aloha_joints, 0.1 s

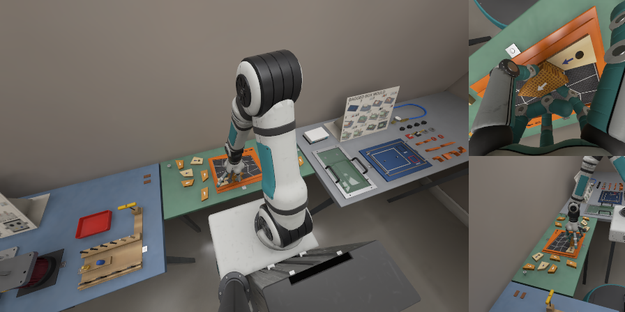R joints -7 27 137 1 16 0, 402 42 68, 0 0 -100, 99 11 0, 39, tips 0 -33 147, 111 -36 130, 15 20 147, -15 20 146, 20 7 93. Torso joints 753. Base. Camera 9 166 867, 53 -17 -83, -30 -95 0
[-0.118, 0.468, 2.395, 0.010, 0.275, 0.002, 0.25, 0.000, -0.033, 0.147, 0.111, -0.036, 0.130, 0.015, 0.020, 0.147, -0.015, 0.020, 0.146, 0.020, 0.007, 0.093, 0.753, 0.000, 0.000, 0.000]

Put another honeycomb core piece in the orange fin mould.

[0.011, 0.485, 2.388, -0.020, 0.269, 0.099, 0.15, 0.000, -0.025, 0.145, 0.111, -0.037, 0.129, 0.015, 0.015, 0.145, -0.015, 0.014, 0.144, 0.020, 0.007, 0.093, 0.753, 0.000, 0.000, 0.000]
